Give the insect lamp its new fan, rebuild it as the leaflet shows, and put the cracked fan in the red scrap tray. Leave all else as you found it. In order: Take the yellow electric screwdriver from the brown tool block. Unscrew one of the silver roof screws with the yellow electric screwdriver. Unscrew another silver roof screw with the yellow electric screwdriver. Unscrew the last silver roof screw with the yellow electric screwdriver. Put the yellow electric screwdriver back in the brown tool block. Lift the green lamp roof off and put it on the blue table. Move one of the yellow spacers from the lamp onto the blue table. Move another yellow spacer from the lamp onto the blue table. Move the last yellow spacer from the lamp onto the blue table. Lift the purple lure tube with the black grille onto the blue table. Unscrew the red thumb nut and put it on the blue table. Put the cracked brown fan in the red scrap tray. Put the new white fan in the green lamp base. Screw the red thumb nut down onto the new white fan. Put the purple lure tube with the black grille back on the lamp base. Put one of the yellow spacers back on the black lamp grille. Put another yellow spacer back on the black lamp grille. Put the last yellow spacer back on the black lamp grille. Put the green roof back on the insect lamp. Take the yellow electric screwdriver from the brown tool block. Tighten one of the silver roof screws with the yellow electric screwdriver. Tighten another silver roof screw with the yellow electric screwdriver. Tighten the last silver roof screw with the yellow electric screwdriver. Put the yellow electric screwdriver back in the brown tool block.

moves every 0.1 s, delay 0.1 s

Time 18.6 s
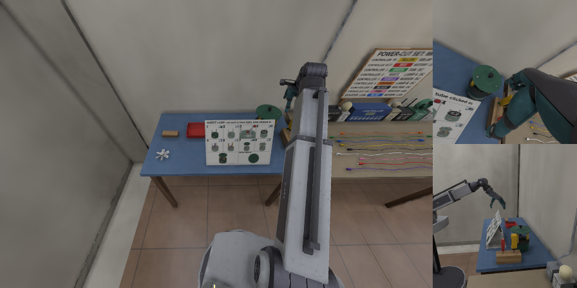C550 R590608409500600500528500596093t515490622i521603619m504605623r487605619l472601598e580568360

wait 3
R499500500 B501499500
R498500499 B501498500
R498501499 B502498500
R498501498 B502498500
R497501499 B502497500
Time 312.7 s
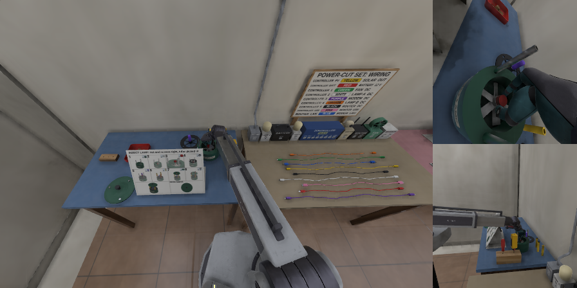C549 R486702420518598509418510556008t515528622i515565623m506536586r492531578l482532570e508645379

R500500501500542500500t501515496i502485497l502499496
R501500501500543500500i502485497m500498496r500499496l502499496
R501500501501543500500m500498496r500499496l502499496
R501500501501541499500t504513496m500498496r500499496l501499496
R502500500501526499500m500499496r500499496l501499496
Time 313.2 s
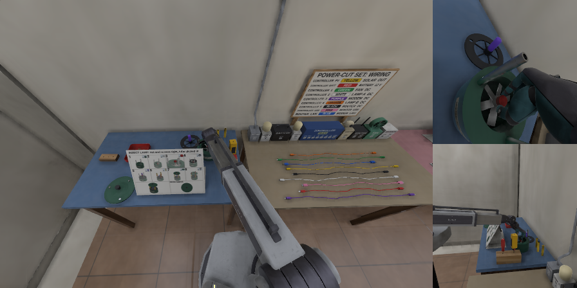C549 R486702420519598495472510596004t513530622i517564623m506533581r492530573l484530564e498645374

Rt505514495m500499496r500499496l501500496
R502500499500502499500t506514495m501499496r500499496
Rm501499496r500499496l500500498
Rm500500496r500499496l500500498
Rt505511497i500490498m500500498
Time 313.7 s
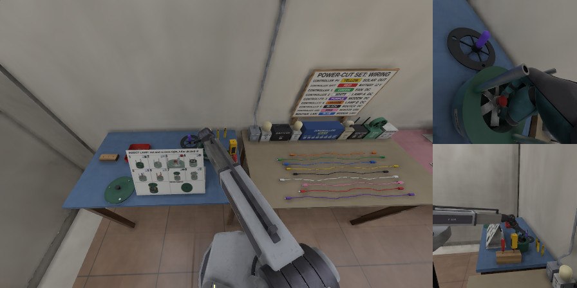C549 R486702420518598493488510599003t513530621i517563623m507532573r492528567l484530558e493645374

Rt502504499i500497499m500500501r500501500l500500501
Rt500499500i500501500m500500503r500501502
Rm500500502
Rt500499500
Rt500499500i499500500
Rt500497500i499502500
Rt501494500i499507500m500501504r500500503l500500502
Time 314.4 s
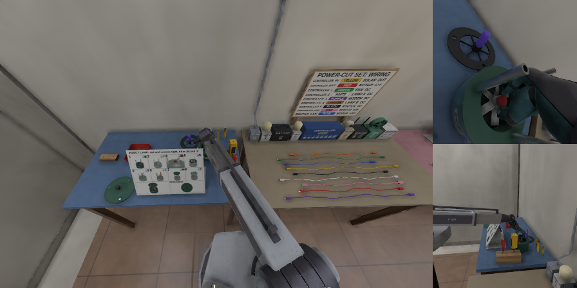C549 R486702420519598492488510599006t512528622i517566623m507532575r492529569l483530559e493645374

Rt502491500i499511500m499503507l500501505
Rt502494500i499509500m499503507r499501503
Ri499503499m499502506r499502505l499501506
Rm500501503r499502505
R500500500500497500500i500499500m500501503r500501503l500500504
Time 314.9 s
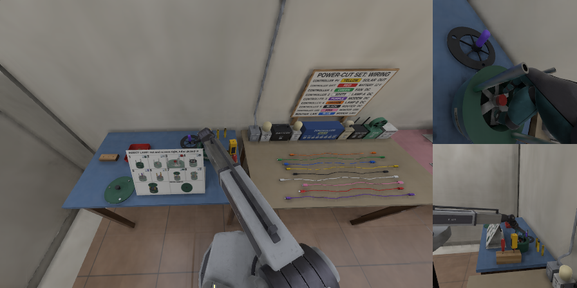C549 R486702419519598492488510599021t514520622i515576623m506535584r491530575l483531566e493645374

R500500500500482500500m500501502r500501502l500501502
R501501499499465501500m500501502l500501502
R501501499499457501500l500501502
R501500499500458501500t501501500i500499500l500501502
R501499500501473501500t501504500i500495500l500501502
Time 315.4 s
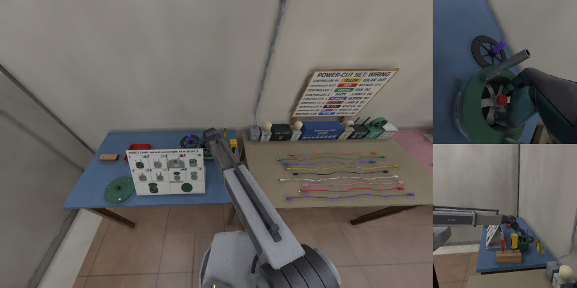C549 R486702419521598500448511585022t514519622i515576623m506536586r491531578l482532569e501645375

Rt500504500
Rt500504500i500495500
Rt500503501i500495500
Rt500503500i500495499
Rt500504500i500494499
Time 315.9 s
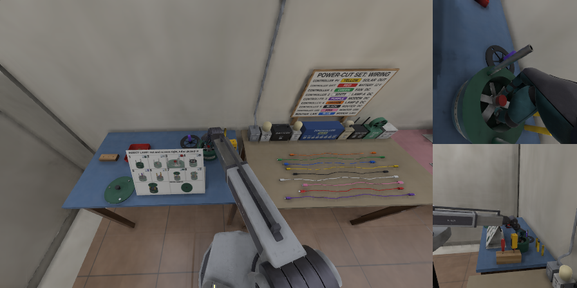C549 R486702420519598506430510571014t515524622i515569623m506536587r491532578l482532570e505645376

Rt500505500
Ri500504500
Rt500504500
Rt500503499i500501500
Rt501508497i501493499m500499497r500499497l501500498
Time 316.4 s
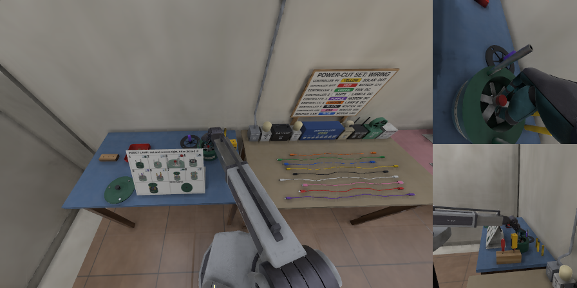C549 R486702420519598505430510571009t515529622i515569622m506536587r491532578l482532570e506645376

Rt501513495i501487498m500498496r500499496l501499496
Rt501514495i501487498m500498496r500499496l502499496
R500501500500502500500m500498496r500499496l502499496
R500501501499518500500m500498496r500499496l501500496
R501501501499535500500m500499496r500499496l501499496
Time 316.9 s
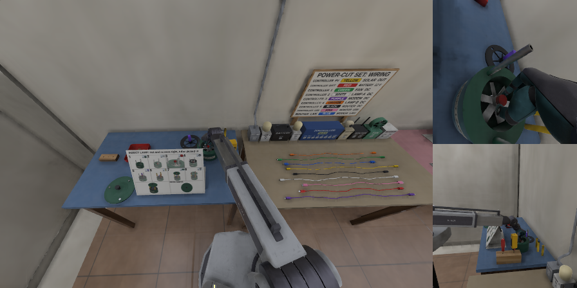C549 R486702419520598503438510577004t514531621i515565623m506533581r492530573l483531564e504645376

R501500501500543499500m500499496r500499496l501499496
R501500502501542499500t505513496m500499496r500499496l501500496
R501500502501527499500i502489497m500499496r500499496l500500497
R501500501501510499500t507513496m500499496r500499496
Rt508514495m500499496r500500496l500500498
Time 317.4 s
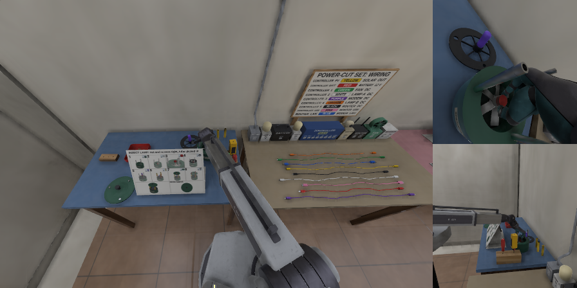C549 R486702420518598492487510599003t511530621i516564622m506532575r492529568l484530558e494645374

hold
Rt506511497i500493499m500500498r500500498
Rt502504499i500498499m500500501r500500501l500500501
Rt500499500i500500499
R501500500i500501500
Rt500499500
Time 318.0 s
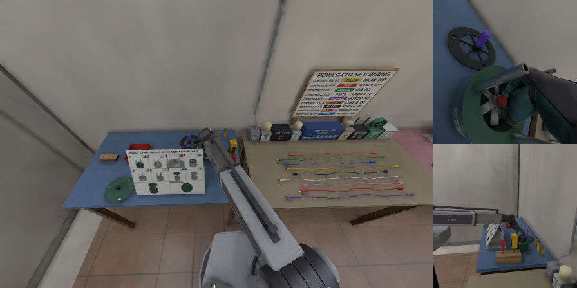C549 R486702420519598492487510599005t511529621i517566622m507531573r492528567l483531557e493645374

Ri500501500
Rt501497500i500502500
Rt502492500i500509501m500501503r500500503l500500502
Rt503491500i499510501m500500505r500501506l500500505
Rm500503509r500501506l500500507
Ri499502500m500503509r499502507l499502510
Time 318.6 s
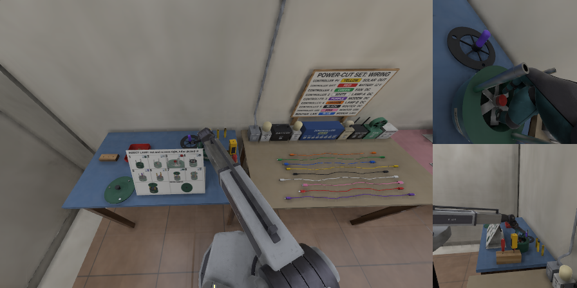C549 R486702420519598492488510599018t513521622i516576623m507532577r492529571l483530561e493645374

Rt501499501m500501504
Ri499499500m500501503l500501503
Rt501500500m500501502r500501501l500501502
hold
Rm500501502
Rm500502502l500500502
hold
Rl500500501
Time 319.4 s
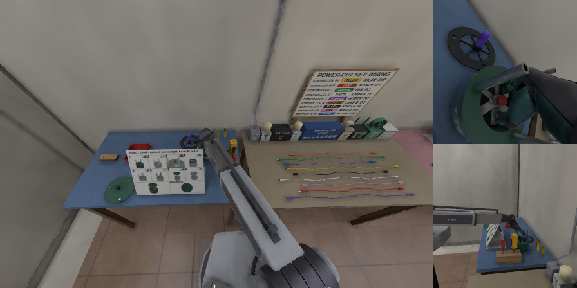C549 R486702420519598492488510599022t515519622i515576623m507537587r491532578l482532570e493645374

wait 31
R501499500
R501492500500497501500
R500484500500494501500
R500473500500489500500
R501464500500484500500
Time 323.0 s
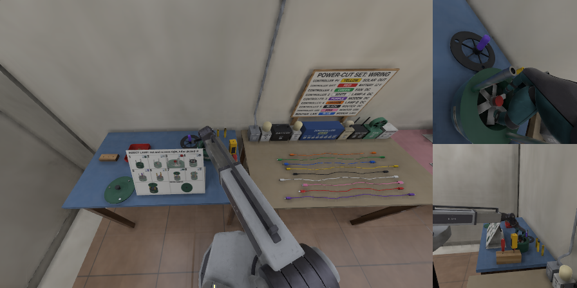C549 R486697420519598494481510598022t515519622i515576623m507537587r491532578l482532570e494642373

R501460499499482500500
R501459499499482500500
R501460500500482500500
R501462500500483500500
R501470500500483501500
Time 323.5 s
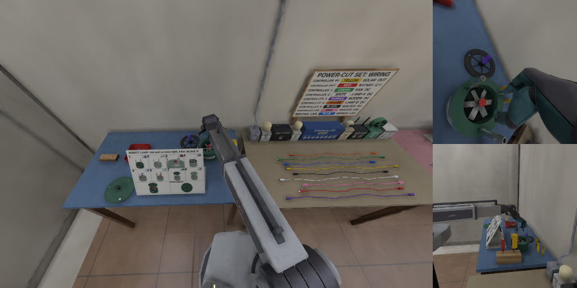C549 R486676419521598500451510586022t515519622i515576623m507537587r491532578l482532570e500624374

R501480500500483501500
R501491500499489500500
hold
hold
hold
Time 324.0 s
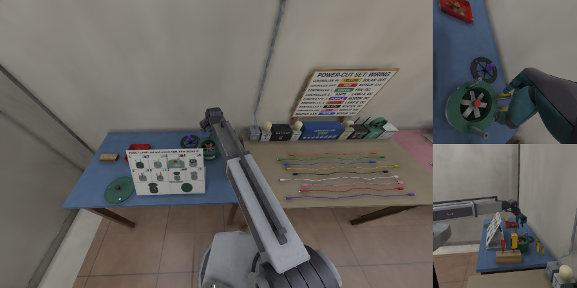C549 R486668419520598504435511575022t515519622i515576623m507537587r491532578l482532570e504616375

hold
hold
R501501500
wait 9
R492499506t500503500i500497499
R482497513500500501500
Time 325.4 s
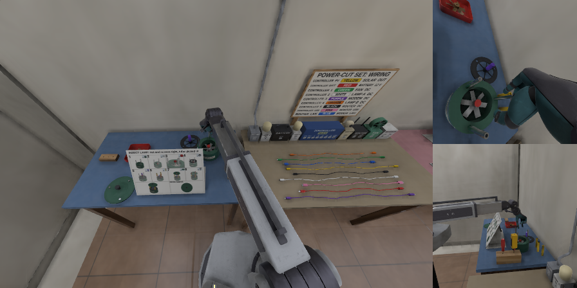C549 R486668420520598503435511575022t515519622i515576623m507537587r491532578l482532570e504616375

R472497520499498503500i500498500
R465498525499497505500
R461499527499497506500
R460500528499497506500
R460504528499496506500
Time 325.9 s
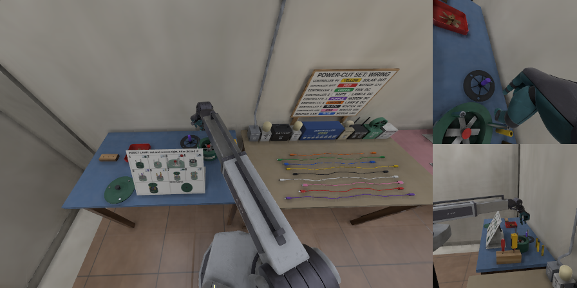C549 R468667432513599502431508572018t515522622i515573623m507537587r491532578l482532570e493616388

R461510527499496506500
R466521523499497507500
R473531519499497506500
R483538513500497505500
R491539507500498504500
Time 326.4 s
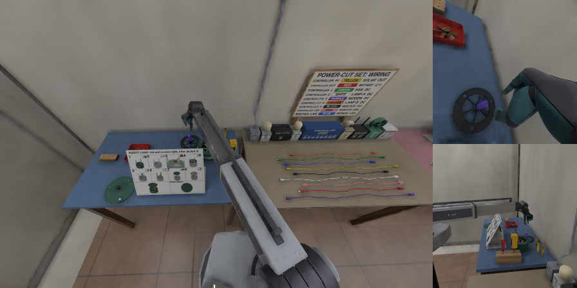C549 R449677444504600500426503568018t515522622i515573623m507537587r491532578l482532570e480624404

R497532502500499503500
R501522500500499502500
R502511500
hold
hold
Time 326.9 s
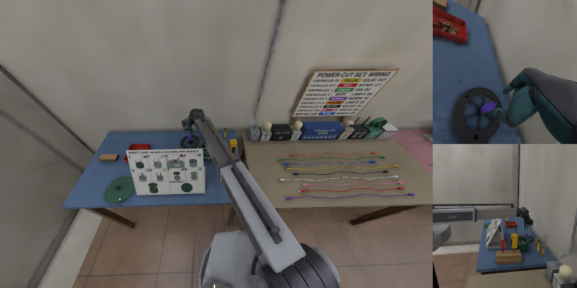C549 R448690445500600500425500566018t515522622i515573623m507537587r491532578l482532570e480637407

hold
hold
hold
R501499500
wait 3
R501510500
R501521500
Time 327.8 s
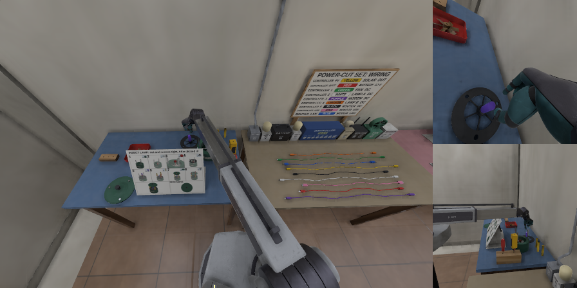C549 R448690445500600500425500566018t515522622i515573623m507537587r491532578l482532570e480637407

R501527501
R501527500
R501523500
R501518500
R501510500
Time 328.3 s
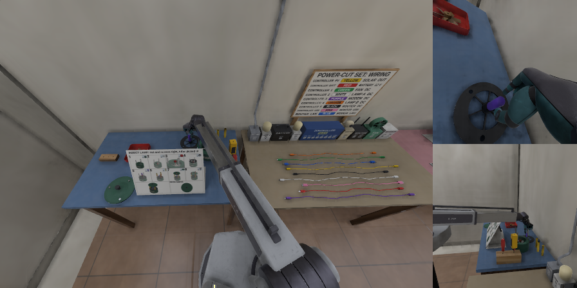C549 R448702445500600500425500566018t515522622i515573623m507537587r491532578l482532570e480648407

R501503500
hold
Rt500502500i500493499
Rt500504500i500491499
Ri500494499
Rt500504500i500499500
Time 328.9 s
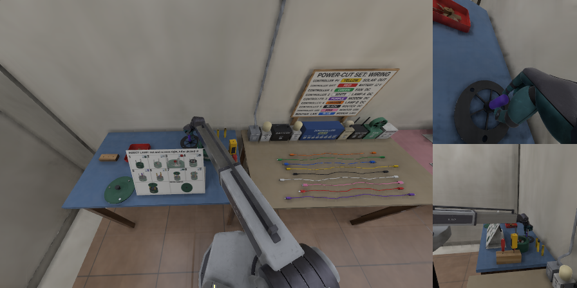C549 R448705445500600500425500566014t515524622i515567623m507537587r491532578l482532570e480650407

Rt500504500
Rt500504500
Rt500504500i500499500
Rt500504500
Rt500504500i500498500
Rt500499500
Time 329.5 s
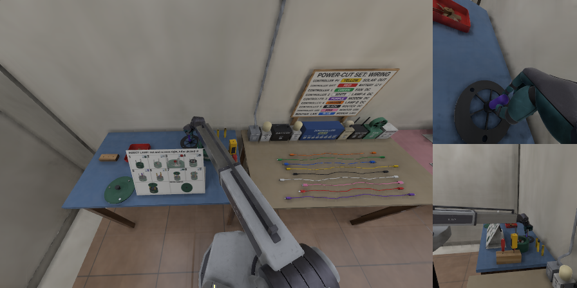C549 R448705445500600500425500566005t515531622i515566623m507537587r491532578l482532570e480650407

Rt500501499i500501500
Rt501506498i501496499m500499498r500499498l501500499
Rt501511496i501491498m500498496r500499496l501499496
Rt501510497m500498496l502499496
Rm500498496r500499496l502499496
Rm500498496r500499496l502500496
Rm500498496r500499496l501499496
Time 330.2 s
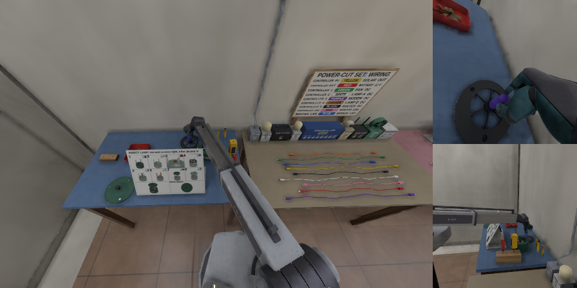C549 R448705445500600500425500566002t515533621i515565622m507535583r491531575l483531566e480650407

R501494500m500499496r500499496l501499496
R501483500m500499496r500499496l500499496
R501470500500501500500m500499496r500499496
R501458500500502500500m500499496r500499496
R500451500500503501500m500499496r500500496l500501499
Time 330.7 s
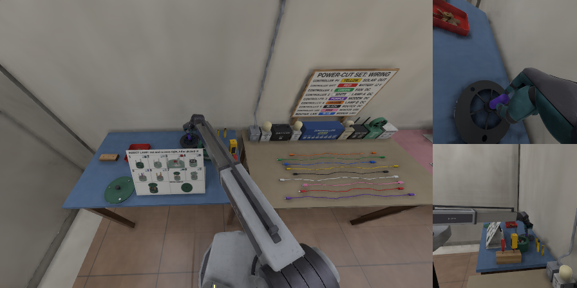C549 R448696445500600500426500567001t515533621i515565622m507532576r492529569l484530559e480640406

R500449500
R501449500500502500500m500500497r500500496l500501499
R502448500500503500500
R506449499500503500500
R512451498500503500500m500500498r500500497
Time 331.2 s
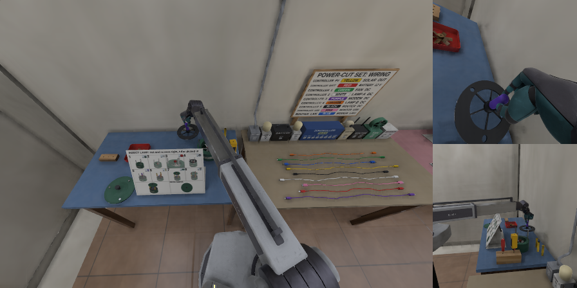C549 R448671445500600500429499570001t515533621i515565622m507532572r492528565l483531557e480621405

R522457497499503500500
R534465496499503500500
R543475495500503500500
R548484494500503500500
R550491493500503500500
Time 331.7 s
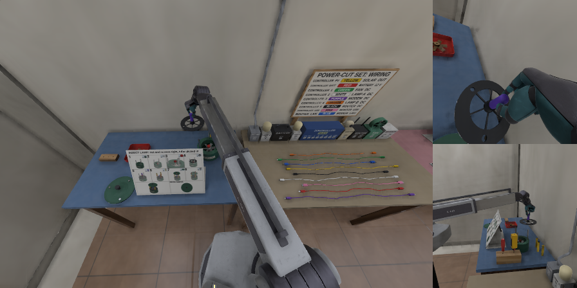C549 R464649443500600500433499574001t515533621i515565622m507532570r492528564l483531556e496602401

R551494493500503500500
R551495493500503500500
R551495494499503499500
R552495494499503499500
R551495493500503500500
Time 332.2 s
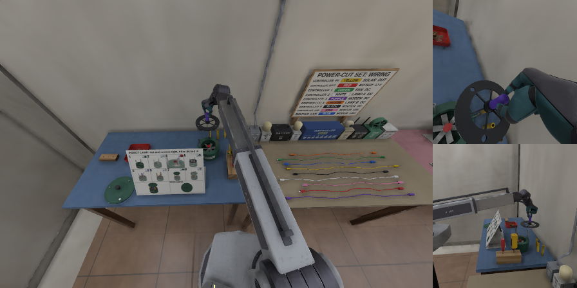C549 R488646440499600500437499578001t515533621i515565622m507532570r492528564l483531556e514600396

R548495493500503500500
R542496495
R532497496500502499500
R521498497
R511499499
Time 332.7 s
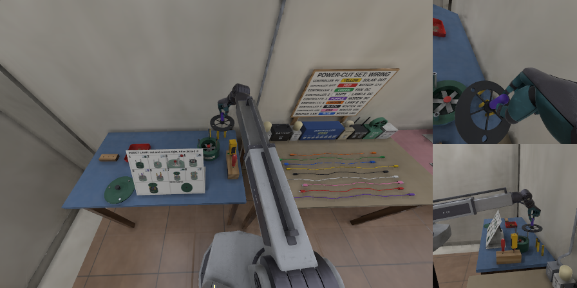C549 R512644436500600501441499581001t515533621i515565622m507532570r492528564l483531556e533598391

hold
hold
hold
hold
hold
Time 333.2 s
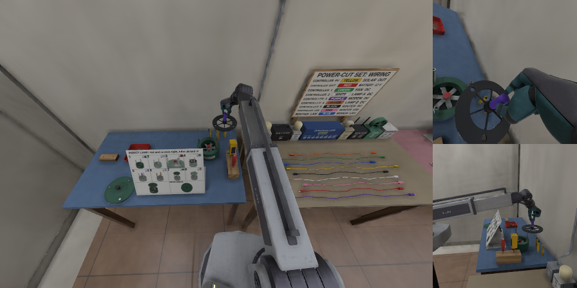C549 R514644436500600501441500581001t515533621i515565622m507532570r492528564l483531556e535598391

hold
hold
hold
R493503495
R484507489
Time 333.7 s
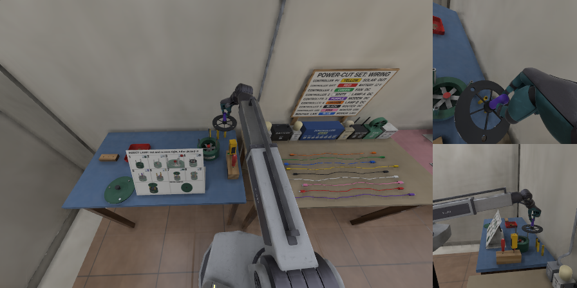C549 R514644436500600501441500581001t515533621i515565622m507532570r492528564l483531556e535598391

R475510484
R471512481500499500500
R469513480
R469513480500499501500
R469513481
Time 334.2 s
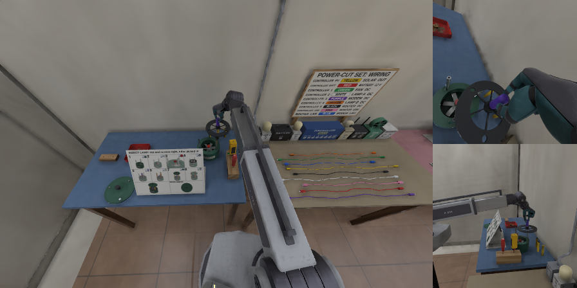C549 R501649428500600501441500581001t515533621i515565622m507532570r492528564l483531556e524602383

R471512482
R477509485500499500500
R485507490
R493504495
hold
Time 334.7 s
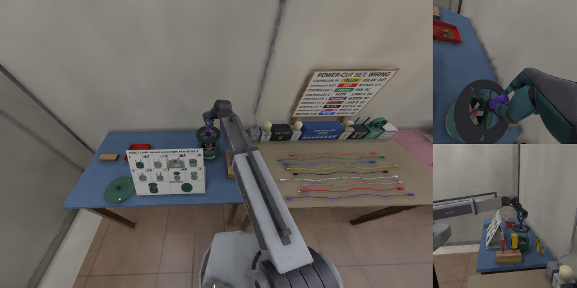C549 R487655420500600501440499580001t515533621i515565622m507532570r492528564l483531556e513607375

hold
hold
hold
R501502501
R501504501501499500500
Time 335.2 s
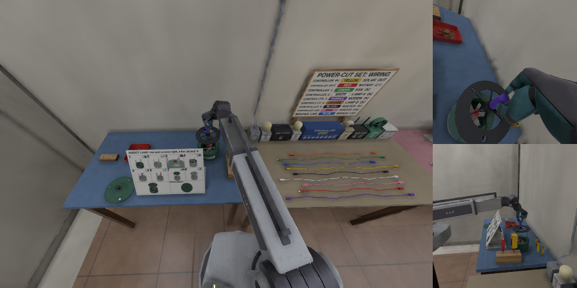C549 R487655419500600501440499580001t515533621i515565622m507532570r492528564l483531556e512608375

R501505501
R501505500
R501503501
R501502501500499500500
hold
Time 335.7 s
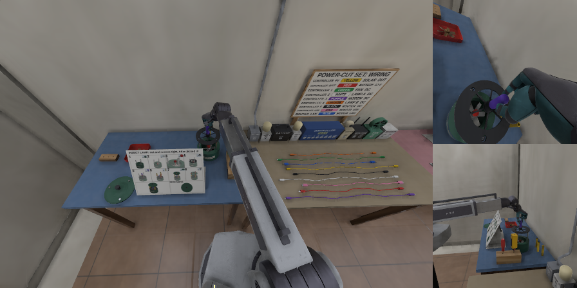C549 R487658419500600502439499579001t515533621i515565622m507532570r492528564l483531556e513610375

R500501499
R500500499500501500500
R501500499500503500500
hold
R502501500
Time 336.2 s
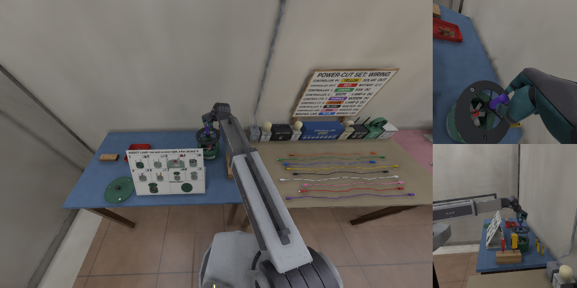C549 R487658419500600502440499580001t515533621i515565622m507532570r492528564l483531556e512610374

R502501502500499500500
R501500502500497500500
R500501500500498500500
R500502499500501500500
R500503499
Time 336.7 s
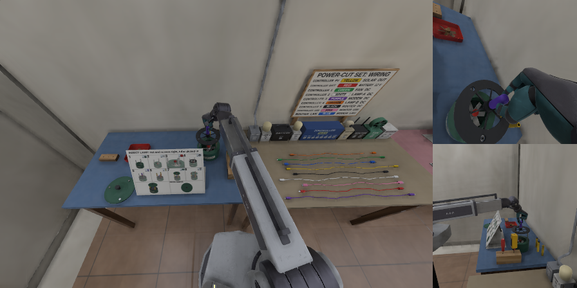C549 R487658420500600502438499579001t515533621i515565622m507532570r492528564l483531556e513610375

R501503500
hold
hold
hold
R501507500
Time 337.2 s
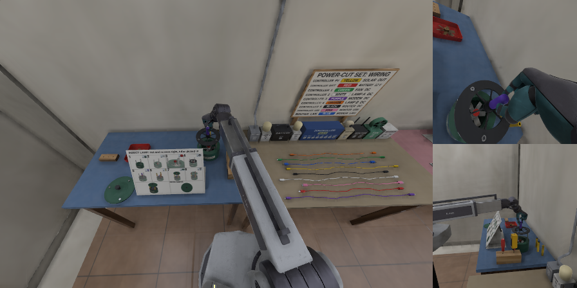C549 R487659419500600502439499580001t515533621i515565622m507532570r492528564l483531556e512611375

R500515499
R500521499
R501525500
R501528500
R501528500
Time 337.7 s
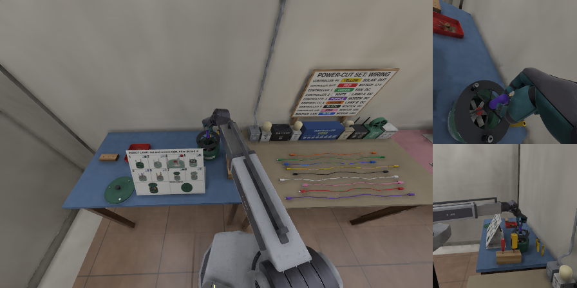C549 R487668419500600501439499579001t515533621i515565622m507532570r492528564l483531556e512618374

R501526500
R501523500
R501519500
R501515500
R501508500
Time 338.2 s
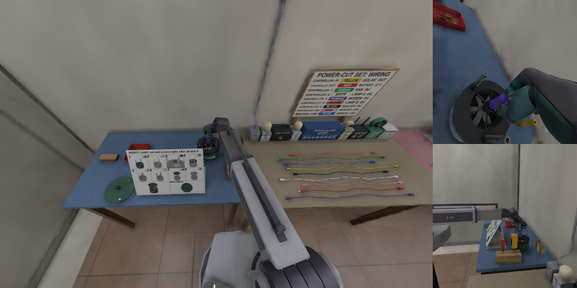C549 R487682419500600501439499579001t515533621i515565622m507532570r492528564l483531556e512631375

Rt500506498i501494499r500500499
Rt500502500i500498500
Rt500499500i500501500r499500500l500500499
Rr499500500l500500499
Rt500499500r500500499l500500501
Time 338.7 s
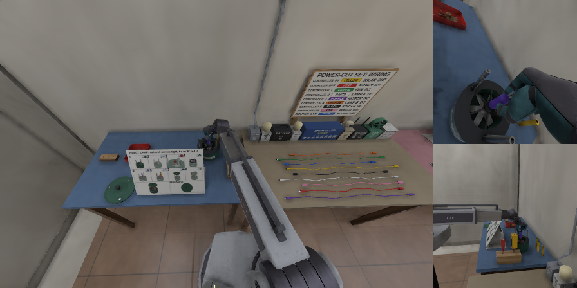C549 R487683419500600502439499580002t515532621i515566623m507532570r492528564l483531556e512631375

Rt500499500i500501500r501500500l500500501
Rt500497500i500503500
Rt500493500i500506500m500500503r500500503l500500502
Rt500492500i500506500m500501507r500499505l500500508
Rm500500509r499502508l500500510
Rm499503510r499503509l500501509
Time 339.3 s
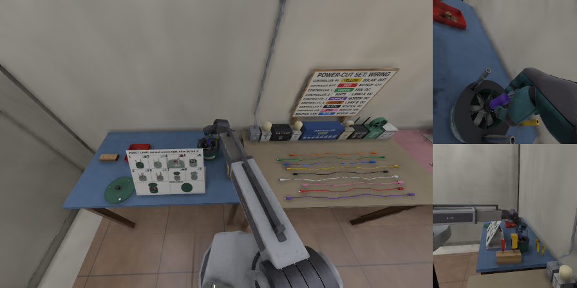C549 R487683419500600502439499580012t515525621i515572623m507532573r492528567l482531559e512631374

Ri499500500m499502506l500501506
Rm500503505
Ri500499500m500501503r500501502l500501502
Rm500501503l500501502
Rm500501503r500500501
hold
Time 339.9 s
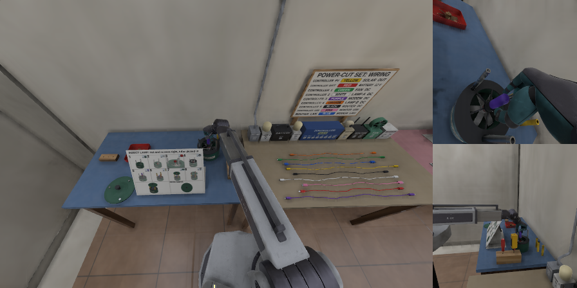C549 R487683419500600502439499580017t515522621i515572623m506536586r492532578l482532570e512631374

R500498500
R500489500
R501479500
R502471502
R505469505t500501501
R515477519500499500500t500503500i500496500m500500499
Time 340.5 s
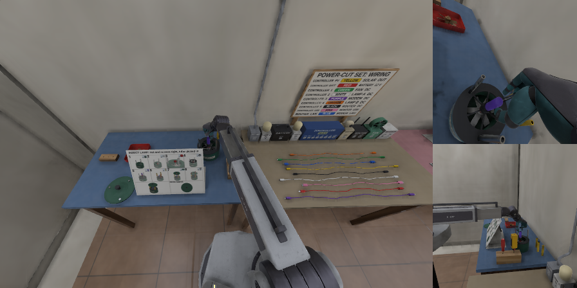C549 R487675419500600502439499580017t515522621i515572623m507536587r492531578l482532570e512625375

R525489533499498500500t500500501i500499500m499500500
R530501541499498500500
R532508542500498500500t500499500i500502500
R532511541500498500500
R532512541
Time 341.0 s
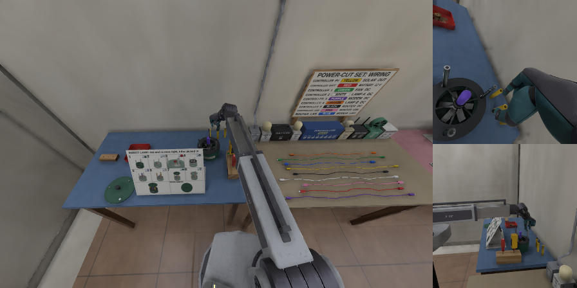C549 R499670436500600501437500578016t515523622i515571623m506536587r492531578l482532570e523620391

R532514541500499500500
R530517539500498500500
R526524533500498500500
R522530527500499500500
R513527517
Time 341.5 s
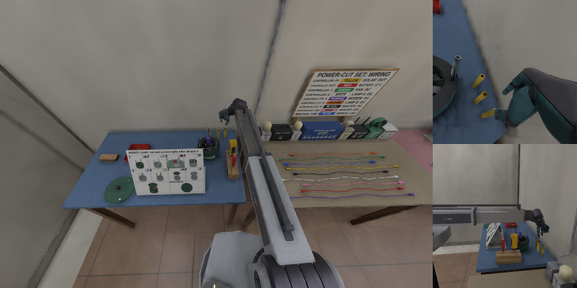C549 R515679456500600500434500575016t515523622i515572623m506536587r492531578l482532570e537628413

R507522507
R502512501501500500500
hold
hold
hold
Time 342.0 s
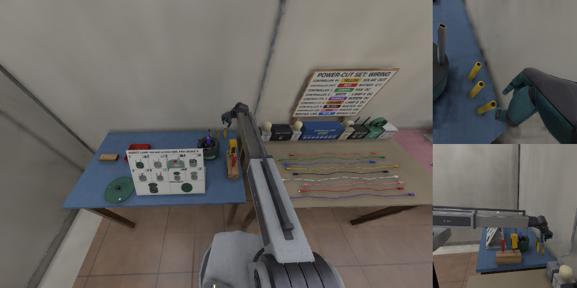C549 R518689461500600500434500575016t515523622i515572623m506536587r492531578l482532570e540636418

hold
R500509500
R500517499
R500522499
R501521500
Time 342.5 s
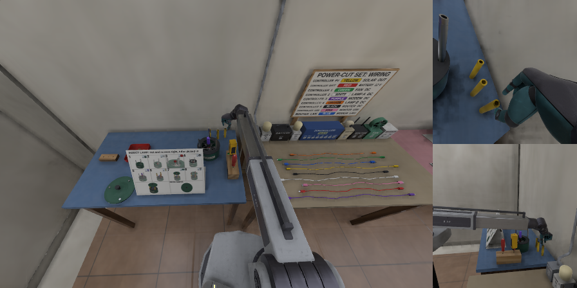C549 R518693461500600500434500575016t515523622i515572623m506536587r492531578l482532570e540639418

R501520500
R501515500
R501509500
hold
hold
